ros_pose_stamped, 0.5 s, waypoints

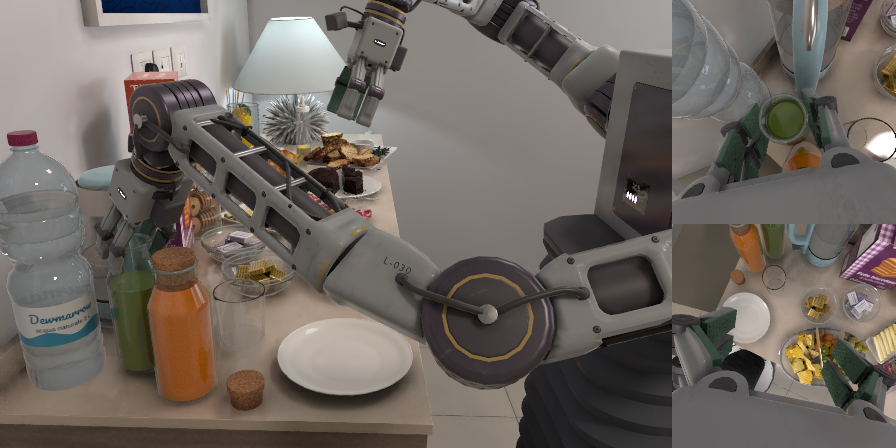R 512 -174 337, 35 15 -92, 18 -98 -10, 112. L 802 2 191, 44 -32 -84, -60 -80 -1, 53. Camera 494 700 489, 4 -94 -35, -100 -4 0
right_pose: {position: {x: 0.5124, y: -0.1744, z: 0.3369}, orientation: {x: -0.978, y: -0.078, z: -0.184, w: 0.064}}
right_gripper: {position: 0.1119}
left_pose: {position: {x: 0.8022, y: 0.0022, z: 0.1911}, orientation: {x: 0.909, y: -0.302, z: 0.273, w: 0.086}}
left_gripper: {position: 0.0532}

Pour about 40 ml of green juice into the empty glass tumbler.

right_pose: {position: {x: 0.5531, y: -0.1393, z: 0.3307}, orientation: {x: -0.920, y: -0.146, z: -0.345, w: 0.118}}
left_pose: {position: {x: 0.7990, y: 0.0011, z: 0.3011}, orientation: {x: 0.908, y: -0.302, z: 0.276, w: 0.086}}
left_gripper: {position: 0.0434}
